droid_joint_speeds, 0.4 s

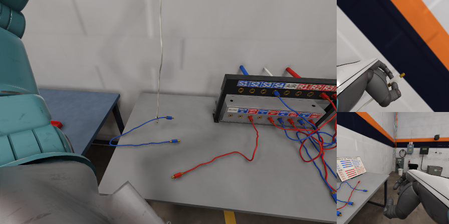R joints -36 42 38 134 20 -48 86, 395 -476 1065, 68 22 -70, 52 -81 25, 17, tips 17 24 106, 17 69 108, 6 43 74. L joints -16 112 59 92 60 -47 135, 539 458 1598, 91 -41 5, -41 -91 0, 4, tips 18 -34 106, 19 -60 108, 6 -45 62. Torso joints 386. Base. Head 42 42. Camera 106 56 1449, 55 50 -67, 67 -74 0

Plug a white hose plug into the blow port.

[0.00, 0.00, 0.00, 0.00, 0.00, 0.00, 0.00, 0.82, 0.000, 0.000, 0.000, 0.000, 0.000, 0.000, 0.000, 0.000, 0.000, -0.04, 0.05, -0.01, -0.09, 0.02, 0.06, -0.01, 1.00, 0.000, 0.000, 0.000, 0.000, 0.000, 0.000, 0.000, 0.000, 0.000, 0.000, 0.000, 0.000, 0.000, 0.00, 0.00]
